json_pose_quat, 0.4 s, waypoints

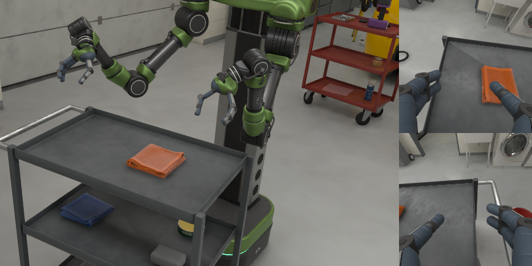R 677 -333 1033, 75 19 -64, 22 -97 -4, 69, tips 0 -44 146, 12 42 147, -12 42 147. L 590 230 1034, 69 7 -72, 14 -99 4, 79, tips 0 49 146, 12 -48 147, -12 -47 147. Camera 1776 926 1637, -76 -47 -44, -56 82 8
{"right": {"position": [0.677, -0.333, 1.033], "rotation": [0.064, -0.900, -0.092, -0.420], "gripper": 0.069, "thumb": [0.000, -0.044, 0.146], "index": [0.012, 0.042, 0.147], "middle": [-0.012, 0.042, 0.147]}, "left": {"position": [0.590, 0.230, 1.034], "rotation": [0.010, -0.923, -0.073, -0.377], "gripper": 0.079, "thumb": [0.000, 0.049, 0.146], "index": [0.012, -0.048, 0.147], "middle": [-0.012, -0.047, 0.147]}}

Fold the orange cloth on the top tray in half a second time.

{"done": true}
